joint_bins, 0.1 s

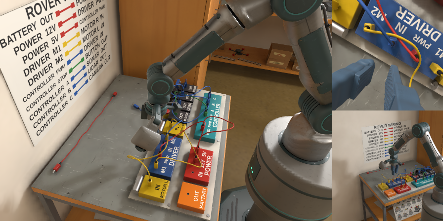R joints -16 30 107 -4 39 4, 557 134 94, 8 -3 -100, -25 97 -4, 20. Torso joints 53. Base. Camera 391 710 726, 16 -75 -65, -97 -25 5

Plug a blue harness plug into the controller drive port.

126 124 125 107 131 159 74 128 128 128 128
